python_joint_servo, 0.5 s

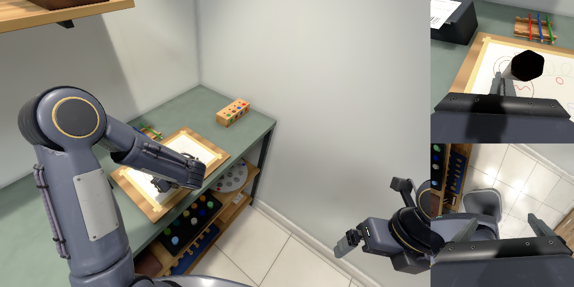R joints -16 -21 -8 126 -23 79 13, 241 -271 165, 0 0 -100, 0 -100 0, 110. L joints -1 33 12 125 -91 74 147, 426 303 40, 31 71 -63, 92 -39 1, 6. Torso joints 451. Base. Camera 51 16 627, 69 14 -71, 20 -98 0
right.servo_j([-0.276, -0.373, -0.145, 2.193, -0.406, 1.387, 0.231])
right.gripper.move(0.110)
left.servo_j([-0.023, 0.572, 0.209, 2.176, -1.592, 1.295, 2.573])
left.gripper.move(0.006)
torso.move(0.451)
base.move(0.000, 0.000, 0.000)

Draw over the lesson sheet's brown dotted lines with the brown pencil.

left.servo_j([-0.041, 0.573, 0.222, 2.201, -1.563, 1.304, 2.595])
left.gripper.move(0.000)
